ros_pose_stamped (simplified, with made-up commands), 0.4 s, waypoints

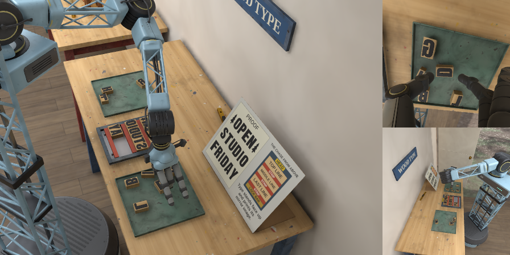R 195 -503 930, -2 -3 -100, -49 -87 4, 56, tips 0 -41 175, 30 122 159, 0 38 178, -30 125 157. Base. Camera -603 -1003 2139, 64 31 -71, 49 -87 5
pose: {position: {x: 0.1949, y: -0.5034, z: 0.9304}, orientation: {x: 0.967, y: -0.255, z: -0.005, w: 0.018}}
gripper: {position: 0.0558}
thumb: {thumb_x: 0.0000, thumb_y: -0.0407, thumb_z: 0.1755}
index: {index_x: 0.0303, index_y: 0.1224, index_z: 0.1591}
middle: {middle_x: 0.0000, middle_y: 0.0384, middle_z: 0.1780}
ring: {ring_x: -0.0303, ring_y: 0.1248, ring_z: 0.1569}
base: {forward: 0.0000, left: 0.0000, turn_left: 0.000}

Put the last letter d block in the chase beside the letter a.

pose: {position: {x: 0.1938, y: -0.4984, z: 0.9016}, orientation: {x: 0.967, y: -0.254, z: -0.005, w: 0.019}}
gripper: {position: 0.0559}
thumb: {thumb_x: 0.0000, thumb_y: -0.0411, thumb_z: 0.1755}
index: {index_x: 0.0303, index_y: 0.1256, index_z: 0.1559}
middle: {middle_x: 0.0000, middle_y: 0.0377, middle_z: 0.1779}
ring: {ring_x: -0.0303, ring_y: 0.1243, ring_z: 0.1570}
